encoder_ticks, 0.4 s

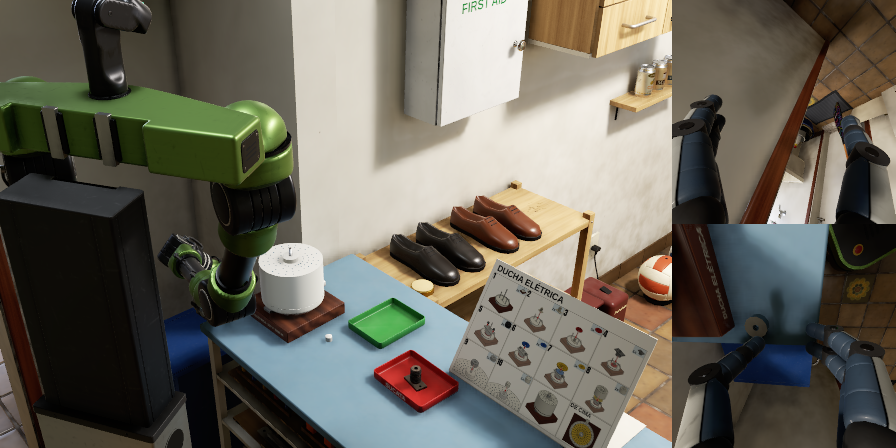R joints -49 24 61 -47 -77 -97, 513 133 909, 10 -7 -99, -88 45 -12, 45, tips 0 -30 145, 12 32 147, -12 32 147. L joints 41 36 77 -30 -114 -46, 532 686 1112, 33 34 -88, -94 6 -33, 126, tips 0 75 145, 12 -74 147, -12 -74 147. Torso joints 772. Base. Camera -994 -765 2129, 82 30 -49, 34 -94 -2
1490,2326,2744,1518,1167,946,45,0,-30,145,12,32,147,-12,32,147,2513,2462,2921,1706,751,1524,126,0,75,145,12,-74,147,-12,-74,147,772,0,0,2048

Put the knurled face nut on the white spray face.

1544,2283,2835,1626,1303,685,32,0,-25,145,12,27,146,-12,27,146,2514,2463,2920,1706,752,1524,126,0,75,145,12,-74,147,-12,-74,147,772,0,0,2048
